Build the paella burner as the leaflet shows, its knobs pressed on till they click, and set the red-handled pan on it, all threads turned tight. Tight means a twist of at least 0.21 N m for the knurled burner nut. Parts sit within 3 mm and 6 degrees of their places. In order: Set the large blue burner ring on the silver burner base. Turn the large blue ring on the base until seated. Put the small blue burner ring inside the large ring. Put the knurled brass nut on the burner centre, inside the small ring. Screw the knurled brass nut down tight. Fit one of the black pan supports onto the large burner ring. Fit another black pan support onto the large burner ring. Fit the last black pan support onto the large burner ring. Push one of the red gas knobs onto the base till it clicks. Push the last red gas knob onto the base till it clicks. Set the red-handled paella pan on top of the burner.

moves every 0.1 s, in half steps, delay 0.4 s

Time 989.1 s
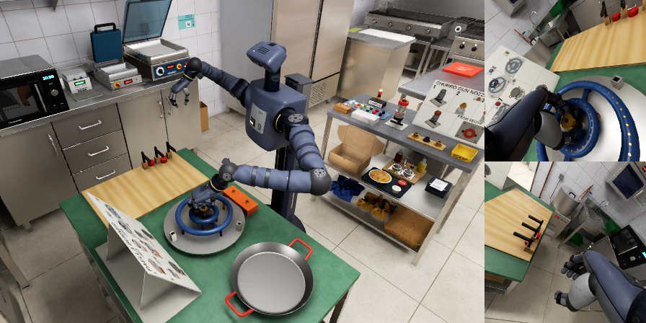C535 R419677632500600500414500449036t515522624i521572625m504573626r487573622l472575610e467668709 L466713471501600500600499506036t516479624i524428625m506428625r490460564l478460557e569665457

L497500501500404500500
L499500502499406497500t499499500m500501500e408510510
L500500500499432497500t499495500i500504500m500505500
Lt500495500
L503502499499500497500t500495500i500504500m500505500
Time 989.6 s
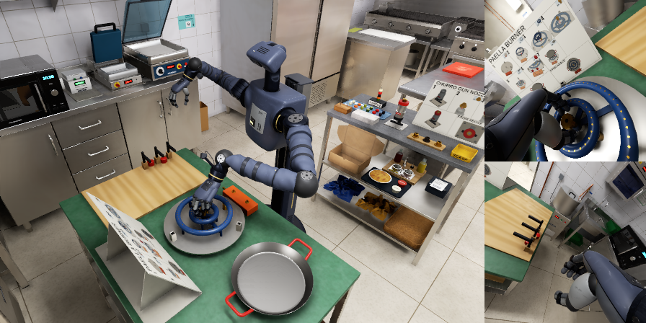C535 R419677632500600500414500449036t515522624i521572625m504573626r487573622l472575610e467668709 L466712471499600500553500585036t516479624i524427625m506428625r490460566l479461559e554668457

L503502499499510497500t501500500i500504500m500504500
L501502498501538498500
L500502500501578498500t499498499i500499500m500501499e572484490
L502500501500602500500t500485497i499503499m500505498r500500498l500500499
L503498502502606501500t501476493i499508498m500509496r500500497l500500497
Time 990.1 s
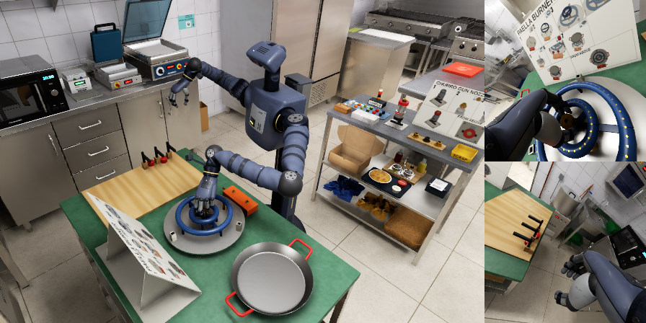C535 R419677632500600500414500449036t515522624i521572625m504573626r487573622l472575610e467668709 L466712471500600500528500596028t515475625i524432625m506433626r490460566l479461559e545669458

L501498498502600501500t502471490i498512497m499513495e573480499
L499498497501592503500t500474491m499515494r500500497l501500497
L498496499501588503500i499511496m499515494r500500497
L497498498502584501500t499474490l501499498
L498498496502582501500t499475491i499510497m500514495r500500497l500499498
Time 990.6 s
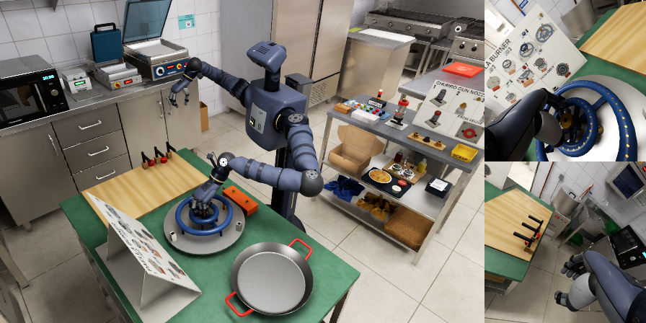C535 R419677632500600500414500449036t515522624i521572625m504573626r487573622l472575610e467668709 L467713471502600500587499549022t517471624i524434625m506433625r490460564l479461557e562666457

L498496496502584501500t498476492i499508498m500512496l500500498
L497496498502588501500t498477492r500499497l500500498
L497498498502588501500t498482494i499507498m500510496r500500498
L496498500502564501500t499492498i499503499m500504498r500500499e453504500
L496496500502530501500t500501500i500499500m500499500r500500502l500500501
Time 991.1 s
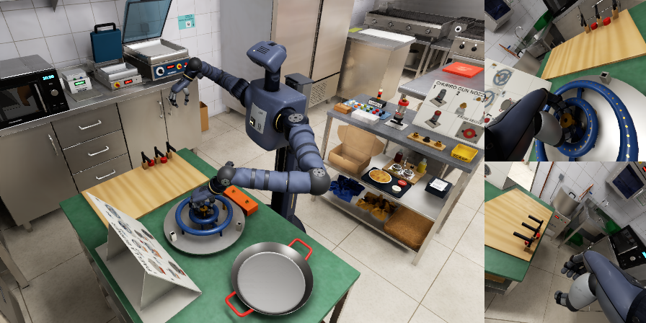C535 R419677632500600500414500449036t515522624i521572625m504573626r487573622l472575610e467668709 L467713471501600499596499471021t518471624i524435624m506435625r490460560l479460554e568664457

L497496501500504500500t499501500i500498500m500498500r500500502
L497498501500490500500t499502500i500497500m500497500
L498500499500462500500t499503500i500496500m500496500
L500500500500428500500t498505499i500495500m500495500r500500502l500500502
L502500501500414500500t496504500r500499503l500500503
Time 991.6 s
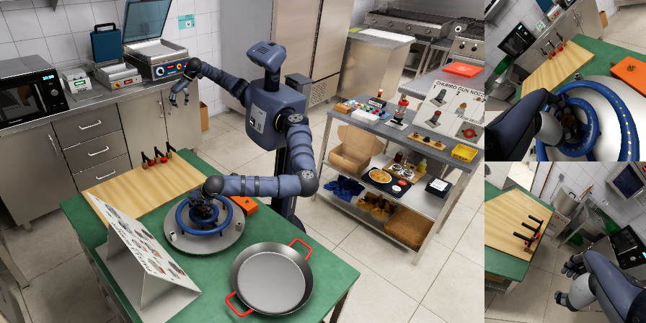C535 R419677632500600500414500449036t515522624i521572625m504573626r487573622l472575610e467668709 L466713471500600500567500426025t519474625i524434625m506434625r490460559l479460553e559666457

L501498503500416500500t497502500r500500504l500500503
L501500503502418501500i500499501r500499503l500500503
L499500502502418501500r500500502
L500500500500416500500r500500502l500500502
L498498499500412500500
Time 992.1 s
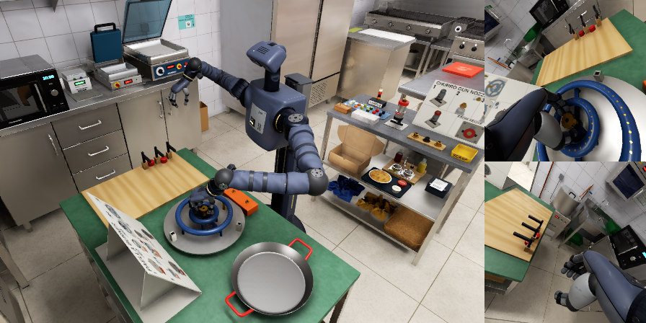C535 R419677632500600500414500449036t515522624i521572625m504573626r487573622l472575610e467668709 L466713470501600499597499478036t516479624i524428625m506428625r490460563l478460556e568664457

L498500499500408500500
L498500499498406499500l501501501
L500500500498416499500
L500500500498452499500
L500500500498484499500
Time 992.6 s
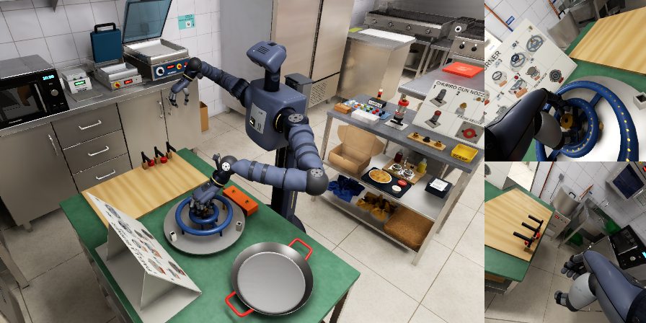C535 R419677632500600500414500449036t515522624i521572625m504573626r487573622l472575610e467668709 L466713471500600501588500547036t515479624i524428626m506428625r490460565l478460559e566664457

hold
hold
hold
L500502500501460498500
L500500500501428498500t500496500i500506500m501504500
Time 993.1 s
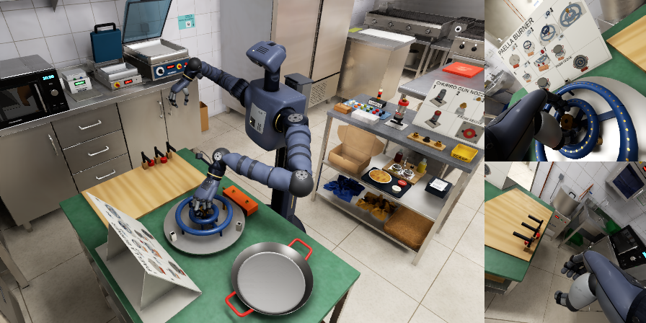C535 R419677632500600500414500449036t515522624i521572625m504573626r487573622l472575610e467668709 L466712471500600499556501583036t515479624i524428626m506428625r490460566l479461560e554667457

L499500502500450500500t500495500m501505500
L499500502500486500500t500495500i500507500m500505500
L503500499500504500500t500496500m500505500
L503500499500518500500t500495499i499504499m500503499
L500502500500554500500t501484496i498508497m500507497r500500498l500500498
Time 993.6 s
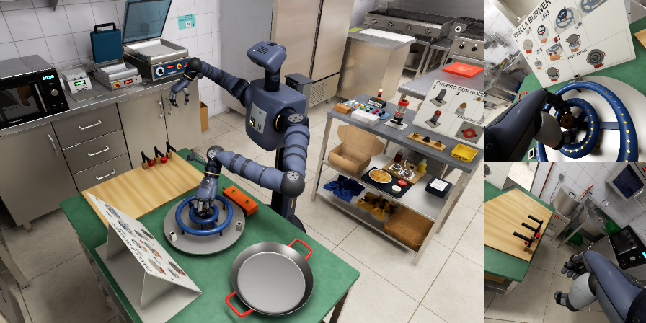C535 R419677632500600500414500449036t515522624i521572625m504573626r487573622l472575610e467668709 L466712471500600500528500596032t515477624i524431626m506430625r490460566l479461560e547668458

L500500500500590500500t502474491i498513495m499511495r500500497
L502500501500606500500t502475492l501500497e593480493
L501498498500608500500t502474491i498513496m500511496r500500497
L501498498502600501500r500500497l501499497e563478500
L499498497502590501500t501475491
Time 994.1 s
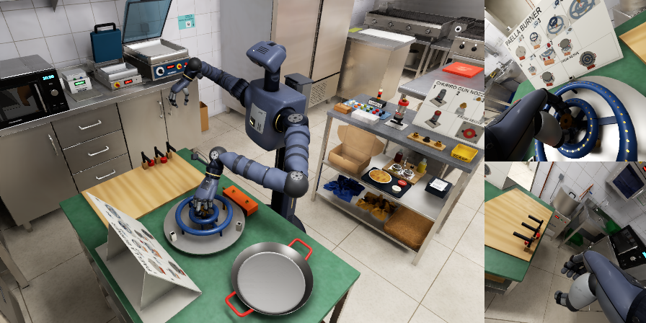C535 R419677632500600500414500449036t515522624i521572625m504573626r487573622l472575610e467668709 L466713471501600500552500585025t516474624i523435625m506434625r490460565l479461559e550668457

L498498499501586503500r499500497l500500498
L498498499501584503500t500475491l500500498
L498498499502582501500t500477492i499513496m500509496r500499497l500500498
L498498499502584501500
L497498498500590500500t499479493i498512497r500499498l500499498
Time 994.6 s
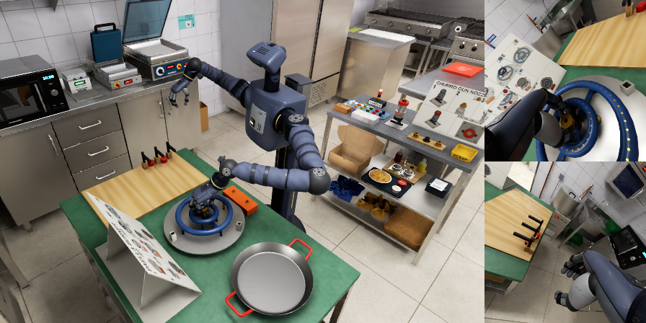C535 R419677632500600500414500449036t515522624i521572625m504573626r487573622l472575610e467669709 L466713471501600500600499509023t516473624i523435625m506434625r491460560l480460555e568664457

L497498498500580500500t499487496i498507498m500505498l500500499
L497498501502546501500t500498500i499501500m500501500r500500501l500500501
Lt500501500i500499500m500499500r500501501
L498498499501498498500t499502500i500497500m500497500
L498498499501478498500t499502500i500496500m500496500
